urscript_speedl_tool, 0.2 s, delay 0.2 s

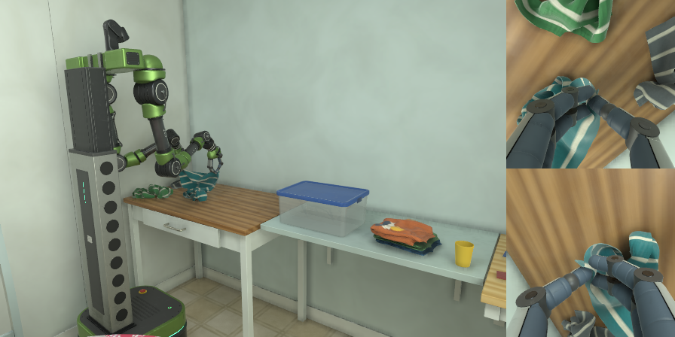R -234 452 2173, 5 99 12, -75 12 -65, 0, tips 0 -6 142, 12 7 143, -12 6 144. L -474 451 2271, 5 99 12, 6 -12 99, 0, tips 0 6 146, 12 -5 147, -12 -5 147. Base. Camera 1400, 0 20 98, 100 2 0

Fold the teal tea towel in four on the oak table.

speedl(in_tool([0.105, 0.118, -0.078, 0.12, -0.01, 0.14]), a=5) # right
rq_move(254) # right
set_thumb([0.000, 0.000, 0.000]) # right
set_index([0.000, 0.000, 0.000]) # right
set_middle([0.000, 0.000, 0.000]) # right
speedl(in_tool([-0.006, -0.081, -0.064, -0.03, -0.08, 0.34]), a=5) # left
rq_move(255) # left
set_thumb([0.000, 0.000, 0.000]) # left
set_index([0.000, 0.000, 0.000]) # left
set_middle([0.000, 0.000, 0.000]) # left
set_base([0.000, 0.000, 0.00])
